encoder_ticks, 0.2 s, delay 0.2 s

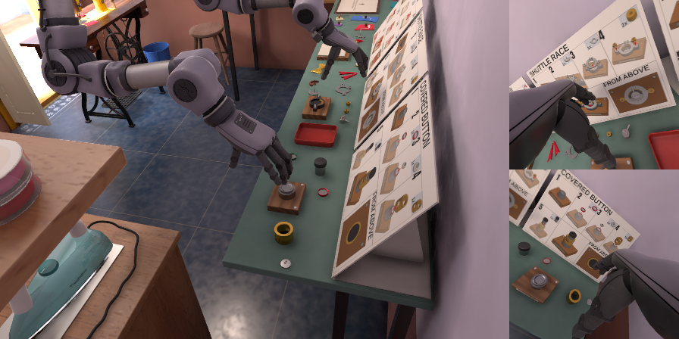R joints -3 19 102 17 -61 4, 469 -371 199, 0 0 -100, 100 0 0, 96, tips 15 -12 123, 26 105 124, 5 106 125, -16 106 122, -40 102 103. L joints 17 -7 77 159 60 -155, 581 129 164, 0 0 -100, -94 -34 0, 96, tips 15 12 123, 26 -105 124, 5 -106 125, -16 -106 122, -40 -102 103. Torso joints 724. Base. Camera 679 -925 696, -28 71 -65, 95 29 -10
2009,2265,3211,2236,1351,2099,96,15,-12,123,26,105,124,5,106,125,-16,106,122,-40,102,103,2239,1969,2924,3855,2726,284,96,15,12,123,26,-105,124,5,-106,125,-16,-106,122,-40,-102,103,724,0,0,2048

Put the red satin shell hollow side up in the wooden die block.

2008,2265,3212,2235,1351,2100,96,15,-12,123,26,105,124,5,106,125,-16,106,122,-40,102,103,2151,2003,3111,3832,2853,370,96,15,12,123,26,-105,124,5,-106,125,-16,-106,122,-40,-102,103,724,0,0,2048
